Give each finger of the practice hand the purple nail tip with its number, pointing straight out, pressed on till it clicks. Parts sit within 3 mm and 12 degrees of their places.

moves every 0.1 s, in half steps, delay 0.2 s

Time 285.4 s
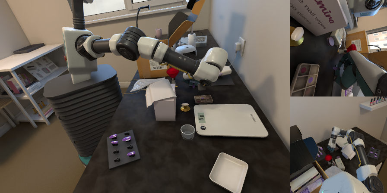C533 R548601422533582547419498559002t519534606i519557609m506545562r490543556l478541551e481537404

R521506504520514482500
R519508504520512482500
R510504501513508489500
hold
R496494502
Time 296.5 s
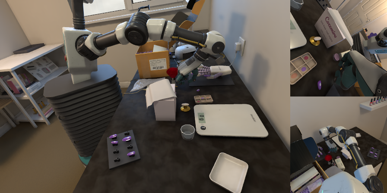C533 R537598422494597523403500475007t517531607i518563608m507543574r490540566l479539559e490525421

R511502493499422494500
R511504493500420496500
R513504494502418496500
R516506496502416498500
R520506496504414498500
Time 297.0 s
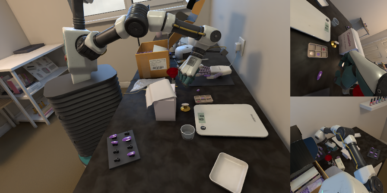C533 R540600419484598514445503417007t517531607i518563608m507543574r490540566l479539559e489517425

R520506496504416498500
R518506496504418500500
R514508498502420500500
R508506501500428500500
R504506504500432500500
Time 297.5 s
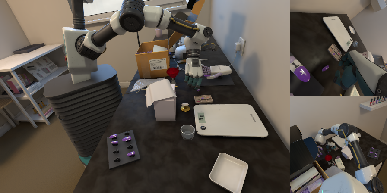C533 R545602417478597503515507401007t517531607i518563608m507543574r490540566l479539559e484512420

R503504508498436500500
R503506510498440498500
R503506512496442498500
R503504512496446498500
R502504514496450498500
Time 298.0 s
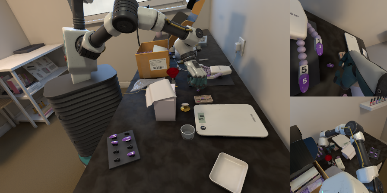C533 R547605418480597490567506426007t517531607i518563608m507543574r490540566l479539559e478512412

R500504516496456498500
R499500510496472498500
R498498504
hold
hold
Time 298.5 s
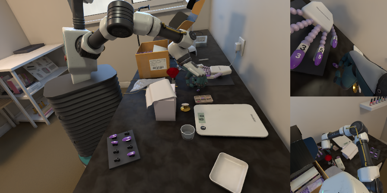C533 R548607421485597480588504453007t517531607i518563608m507543574r490540566l479539559e476514407

hold
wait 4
R498496498
R500496498
hold
hold
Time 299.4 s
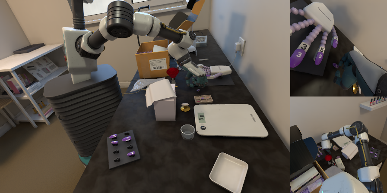C533 R548607420486597480588503453007t517531607i518563608m507543574r490540566l479539559e475514407

hold
R492502503
R489508505
R490508505
R494504503
R498500500
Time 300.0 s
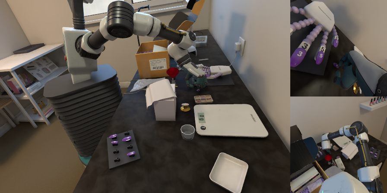C533 R547608421486597480588503453007t517531607i518563608m507543574r490540566l479539559e476514407

R498500500
hold
hold
R496496500
hold
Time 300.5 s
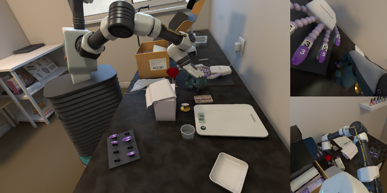C533 R547609421486597480588503453007t517531607i518563608m507543574r490540566l479539559e476514408

hold
hold
R498496500
R500496500
Ri500499500
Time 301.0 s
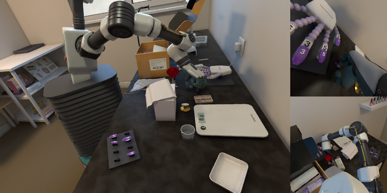C533 R547609421486597480588503453007t517531607i518563608m507543574r490540566l479539559e476514408

R500496498
hold
Ri500501500
hold
hold
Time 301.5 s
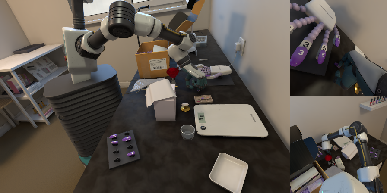C533 R548609421486597480588503453007t517531606i518562608m507543574r490540566l479539559e477514408

hold
hold
hold
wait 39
R500494500500498500500
R504492498498496500500
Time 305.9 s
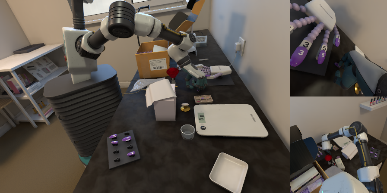C533 R548609421486597480588503453007t517531606i518563608m507543574r490540566l479539559e477514408

R510492495496494500500
R511496493496494500500
R510502495496494500500
R506504495
R502502498
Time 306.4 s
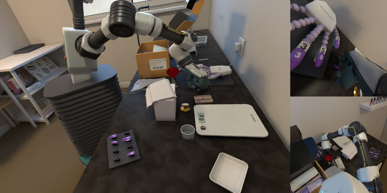C533 R550609419486596477590503457007t517531606i518563608m507543574r490540566l479539559e477514409

R498502498
hold
hold
hold
hold
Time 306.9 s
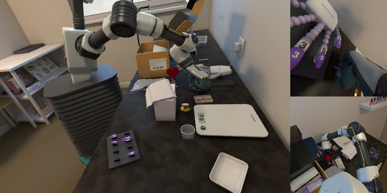C533 R551610419486596476591503458007t517531606i518563608m507543574r490540566l479539559e478514410

hold
R498496502500498498500t500505500i500496500
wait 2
R498496500500498500500i500496500
Ri500496500
Rt500496500
R496496500i500498500
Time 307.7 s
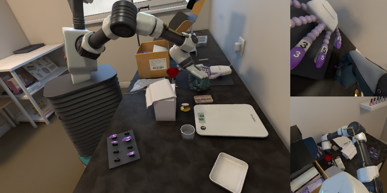C533 R551610419487596476591502459000t517536607i518558608m507543574r490540566l479539559e478515410

Rt501501499i501498499m500500499
Rt501505498i501497498m500500497r500500497l500500498
Rt500504500i500495500m499500500r500500501l500500501
Rt500499500i499500500r500500501l500500501
Ri500501500m500500501l500500501
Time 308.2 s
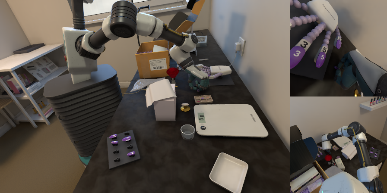C533 R551610419487596476591502459000t518536606i519555607m507544572r490540564l479539558e478515410

hold
Rt500497500i500503500r500500499
Rt500497500i500503500
Rt500498500i499505500
Rt500500501r500500501
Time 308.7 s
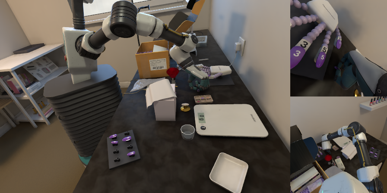C533 R551610419487596476591502459002t517533606i519557607m507543573r490540566l479539559e478515410

Rt500501500m500500501
hold
hold
hold
Rt500499500
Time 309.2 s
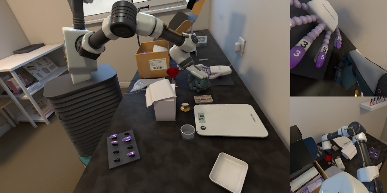C533 R551610419487596476591502459004t517533606i518561607m507543574r490540566l479539559e478515410

hold
hold
hold
hold
hold
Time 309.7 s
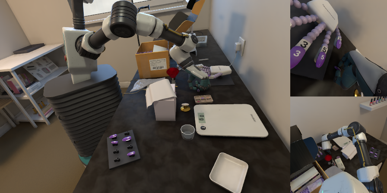C533 R551610419487596476591502459005t517532606i518561607m507543574r490540566l479539559e478515410

hold
hold
R496492500
R494490501
R488486501502498500500
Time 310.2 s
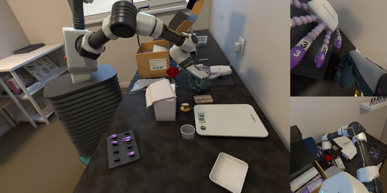C533 R551610419487596476591502459005t517532606i518561607m507543574r490540566l479539559e478515410

R482486502504494500500
R480490500504494498500
R482496502504494498500
R488498503
R494498503
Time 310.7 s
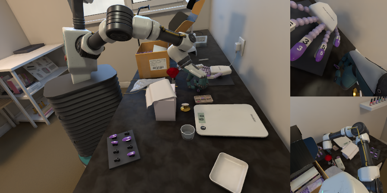C533 R549609419489597478593502462005t517532606i518561607m507543574r490540566l479539559e474517403

R496498500
hold
hold
hold
hold
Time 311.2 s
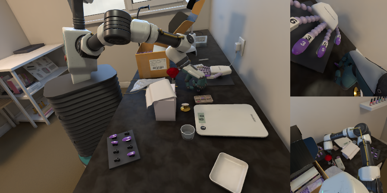C533 R548609420489597478593502463005t517532606i518561607m507543574r490540566l479539559e472519401

hold
R496498500
hold
hold
Ri500501501
R498496500
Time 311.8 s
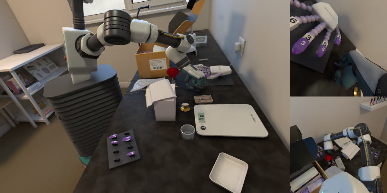C533 R548609419489597478593502463005t517532606i518561607m507543574r490540566l479539559e472519401

hold
hold
hold
Ri499501501
hold
hold
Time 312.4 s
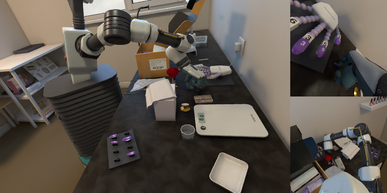C533 R548609420489597478593502463005t517532606i518561608m507543574r490540566l479539559e473519401

R496498500
R494498503
R492498503
hold
R494498501
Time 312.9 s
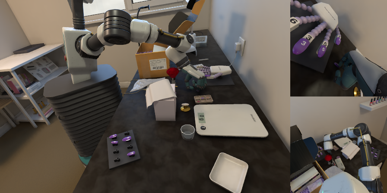C533 R548609420489597478593502463005t517532606i518561608m507543574r490540566l479539559e473519401

hold
hold
hold
hold
R498496500i499501501
R498494500
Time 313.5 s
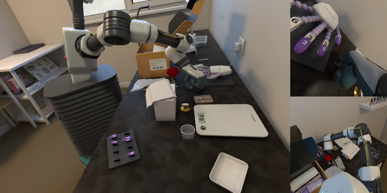C533 R547609420489597478593502464005t517532606i518561608m507543574r490540566l479539559e472520401

R502492498498502502500
R506492497498506502500
R510494495496510502500i500501500
R513498494496510502500i500500499
R512502497496508500500i500499499
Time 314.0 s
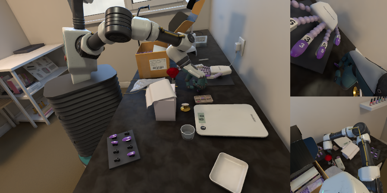C533 R548609419488597478592503461006t517532606i518562609m507543574r490540566l479539559e474517403

R506506499498506500500
R500504500
R498502500
hold
hold
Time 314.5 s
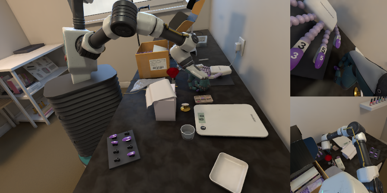C533 R551610419485596476590503456005t517532606i518562608m507543574r490540566l479539559e479514410

hold
hold
hold
R496492500
R494488503
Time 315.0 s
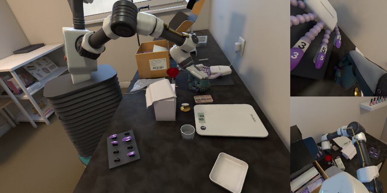C533 R551611419485596476590503456005t517532606i518562608m507543574r490540566l479539559e479514411

R490484503
R486484504
R480488504
R480494504
R484498504
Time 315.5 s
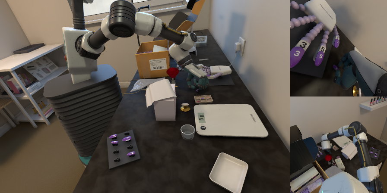C533 R549608419485596476590503456005t517532606i518562608m507543574r490540566l479539559e477514409

R492500501
hold
R498500500
hold
hold
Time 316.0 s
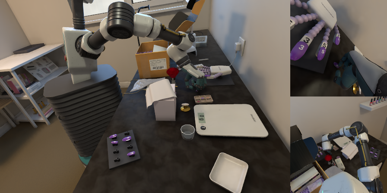C533 R547609420485596476590503456005t517532606i518562608m507543574r490540566l479539559e476515407

hold
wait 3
R498496500
R500496500
hold
hold
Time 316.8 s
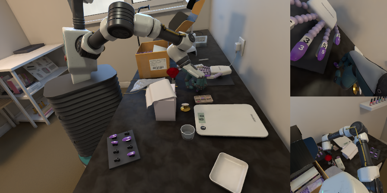C533 R547609420485596476590503456005t517532606i518561608m507543574r490540566l479539559e476515407

hold
hold
hold
hold
hold
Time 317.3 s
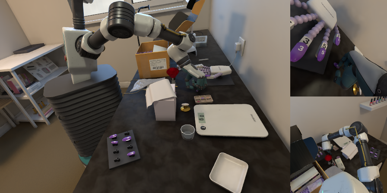C533 R547609420485596476590503456005t517532606i518561608m507543574r490540566l479539559e476515407

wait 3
R498498500
R498498498
R500498498
hold
hold
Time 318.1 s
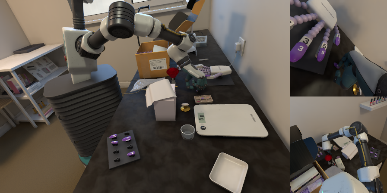C533 R548609419485596476590503456005t517532606i518561607m507543574r490540566l479539559e476515407

hold
Ri500501501
hold
hold
hold
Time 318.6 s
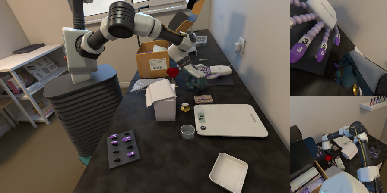C533 R548609419485596476590503456005t517532606i518561607m507543574r490540566l479539559e476515408

R498496500
R500496498
hold
Ri499501501
R498498500
hold
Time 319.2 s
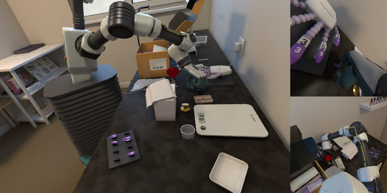C533 R548609419485596476590503456005t517532606i518561608m507543574r490540566l479539559e476515408

hold
hold
hold
R496496500
hold
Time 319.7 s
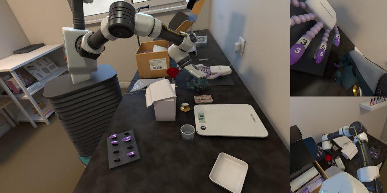C533 R549609419485596476590503456005t517532606i518562608m507543574r490540566l479539559e477515408

R494496503
hold
hold
hold
hold
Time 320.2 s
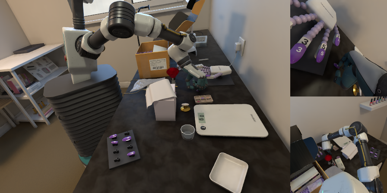C533 R548609419485596476590503456005t517532606i518562608m507543574r490540566l479539559e477515408

hold
hold
R498492500i500499500
R498488500
R502488500
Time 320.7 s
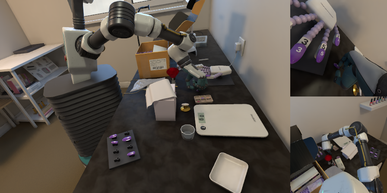C533 R548609419485596476590503456005t517532606i518562608m507543574r490540566l479539559e477515408

R504490500500502498500
R508496497
R508500499
R504506500
R500508500
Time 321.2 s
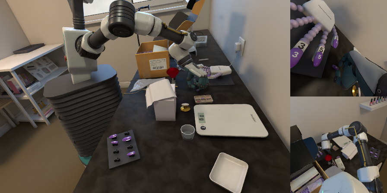C533 R550608419486596476589502455005t517532606i518561608m507543574r490540566l479539559e477514409

R498506500
R496504500
R496500500
R496498500500502500500
R498496500
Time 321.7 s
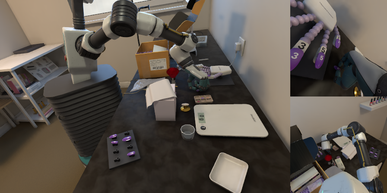C533 R550610419486596476589502455005t517532606i518561608m507543574r490540566l479539559e479514410

hold
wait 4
R496498500
hold
hold
hold
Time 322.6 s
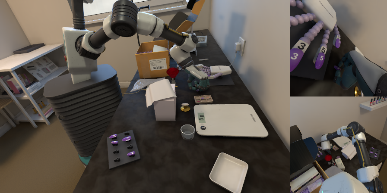C533 R550611419485596477589502454005t517532606i518561608m507543574r490540566l479539559e479514411

Rt500505501i501495500
hold
Rt500504500i501494499
Rt500499499i500499499
Rt500501498i500497498m500500498r500501498l500500499
Rt501503497m500500497r500500497l501500497
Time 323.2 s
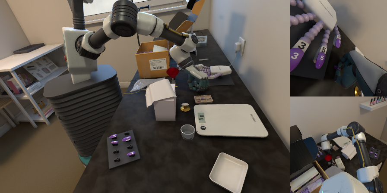C533 R550611419485596477589502454001t517535607i519557608m507543574r490540566l479539559e479514411

Rt501504498i501497499m500500497
Rm500500497r500500497
Rm500500497r500500497l500500498
Rt501505498i500497499m500500497r500500497l500500498
Rm500500497r500500497l500500498
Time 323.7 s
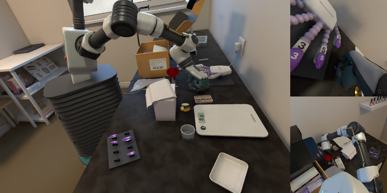C533 R550611419485596477589502454001t517534606i519556607m507544570r490540562l479539556e479514411

hold
Rm500500497r500501498l500501498
hold
hold
R498494500t501507496i501495498m500501499r499501499l500501499
R498492500t501508496i501494498m500501498l500501499
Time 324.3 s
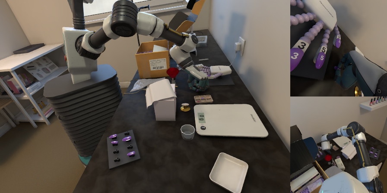C533 R550611419485596477589502454000t518535607i519556607m507544565r491541559l479540553e479514411

R496490500r500501498
R496490500t501509495l500501499
Rr500501499l500501499
hold
hold
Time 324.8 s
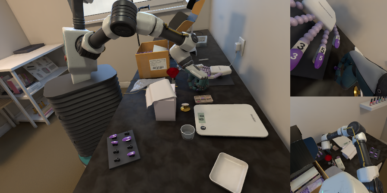C533 R550610419485596477589502454001t517534607i519556608m507545563r490542557l478542551e478514410

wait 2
R496484500502508500500
R496472498504518500500
R493468495506532499500
R491476493508544499500r500501499
R487482491508560499500
R483484492506572499500
